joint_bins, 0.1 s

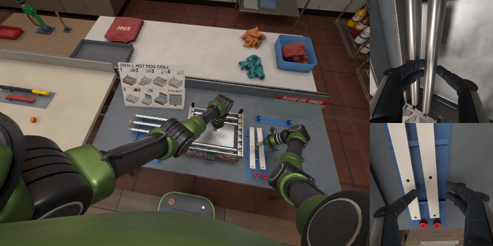R joints 30 23 46 33 -93 52, 502 -397 59, 0 0 -100, 5 -100 0, 53, tips 0 -36 145, 12 35 147, -12 35 147. L joints -33 39 33 8 -84 31, 599 -92 124, 42 0 -91, -91 0 -42, 19, tips 0 17 145, 12 -19 146, -12 -19 146. Torso joints 829. Base. Camera 99 8 1015, 46 8 -89, 17 -99 0

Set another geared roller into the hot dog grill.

128 128 128 128 128 128 108 128 128 128 128 128 128 128 128 128 128 128 127 128 128 128 8 128 128 128 128 128 128 128 128 128 128 128 128 128
